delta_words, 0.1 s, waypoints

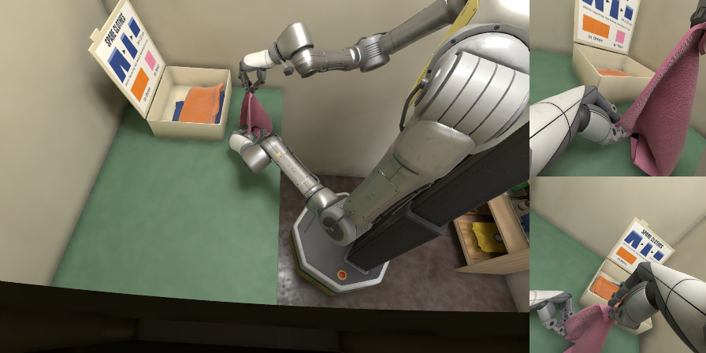R -34 627 712, -17 98 2, -98 -17 12, 1, tips 16 36 134, 25 51 135, 2 54 137, -11 50 131. L -42 821 668, 30 60 74, 94 -4 -34, 0, tips 17 -42 135, 26 -53 135, 7 -54 136, -11 -52 131. Base. Camera 1654, 3 87 50, 100 -3 0

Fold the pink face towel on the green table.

R right 0 tipaway 0 close 1t504531487i495483491m504488493r500502501 L left 5 up 10 near 20 tipaway 0t505465483i494520490m498513493r500500500 B500500500
